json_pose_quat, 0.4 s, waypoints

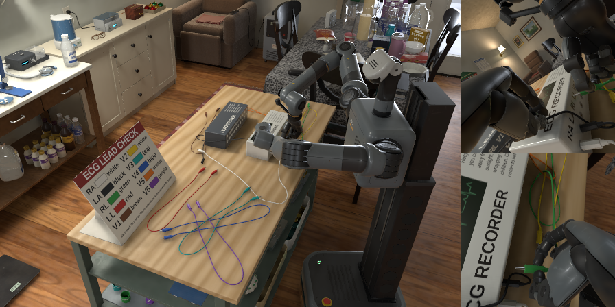R 352 -305 74, 44 28 -85, -60 -61 -52, 0, tips 17 34 108, 25 54 109, 6 45 64, -14 43 56. L 444 -276 109, -3 -51 -86, 2 86 -51, 0, tips 16 -42 122, 24 -53 125, 6 -51 124, -13 -52 121. Base. Camera 564 1322 1129, 2 -82 -57, -100 -2 0
{"right": {"position": [0.352, -0.305, 0.074], "rotation": [0.227, -0.883, 0.380, -0.153], "gripper": 0.000, "thumb": [0.017, 0.034, 0.108], "index": [0.025, 0.054, 0.109], "middle": [0.006, 0.045, 0.064], "ring": [-0.014, 0.043, 0.056]}, "left": {"position": [0.444, -0.276, 0.109], "rotation": [0.013, -0.012, -0.964, 0.266], "gripper": 0.000, "thumb": [0.016, -0.042, 0.122], "index": [0.024, -0.053, 0.125], "middle": [0.006, -0.051, 0.124], "ring": [-0.013, -0.052, 0.121]}, "base": [0.000, 0.000, 0.000]}

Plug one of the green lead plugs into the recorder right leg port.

{"right": {"position": [0.354, -0.304, 0.046], "rotation": [0.231, -0.876, 0.402, -0.132], "thumb": [0.020, 0.041, 0.104], "index": [0.024, 0.046, 0.104], "ring": [-0.014, 0.043, 0.057]}, "left": {"position": [0.445, -0.274, 0.094], "thumb": [0.018, -0.047, 0.120], "index": [0.023, -0.045, 0.123], "middle": [0.006, -0.048, 0.123], "ring": [-0.013, -0.048, 0.121]}}
